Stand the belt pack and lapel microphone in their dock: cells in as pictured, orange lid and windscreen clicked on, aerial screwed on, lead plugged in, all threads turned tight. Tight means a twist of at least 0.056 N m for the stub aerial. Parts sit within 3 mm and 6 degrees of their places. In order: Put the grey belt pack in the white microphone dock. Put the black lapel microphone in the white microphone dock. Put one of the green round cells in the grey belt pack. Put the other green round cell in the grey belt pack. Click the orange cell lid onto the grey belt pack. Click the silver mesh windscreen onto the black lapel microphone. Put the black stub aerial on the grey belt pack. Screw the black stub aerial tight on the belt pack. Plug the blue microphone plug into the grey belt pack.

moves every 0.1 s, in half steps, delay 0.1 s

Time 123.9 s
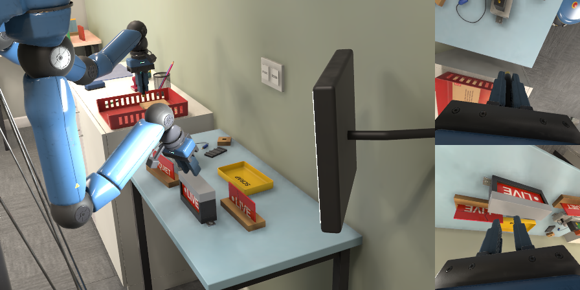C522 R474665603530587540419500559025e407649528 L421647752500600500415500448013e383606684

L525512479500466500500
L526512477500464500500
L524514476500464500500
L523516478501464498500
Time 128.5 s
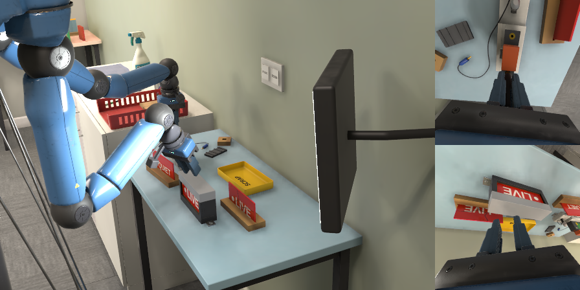C522 R474665603530587540419500559025e407649528 L449678727500600500403500477013e394614669

L500500500501606498500
L500500500501608498500
L500500500500608500500
L502500501502606501500
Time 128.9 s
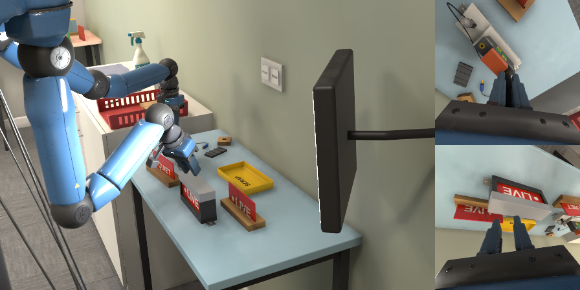C522 R474664603530587540419500559025e407649528 L449678727500600500422500563013e394614669

L502500501500608500500
L500500500501608498500
L500500500501608498500
L500500500500608500500
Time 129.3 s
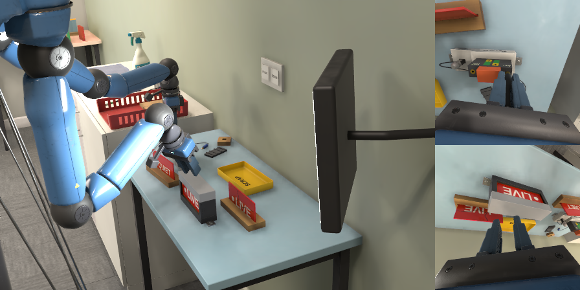C522 R474665603530587540419500559025e407649528 L449678727500600500482500598013e394614669

L502500501500606500500
L500500500501608498500
L500500500501608498500
L500500500500608500500
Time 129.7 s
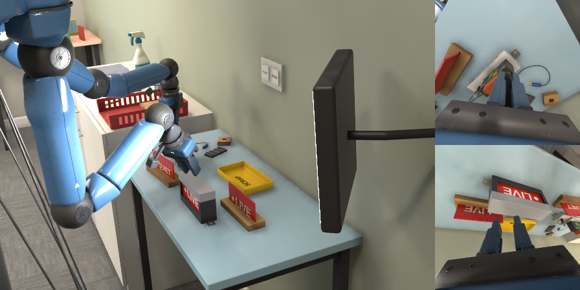C522 R474665603530587540419500559025e407649528 L449678727500600500559500580013e394614669

L500500500500606500500
L500500500500606500500
L500500500501608498500
L500500500501608498500
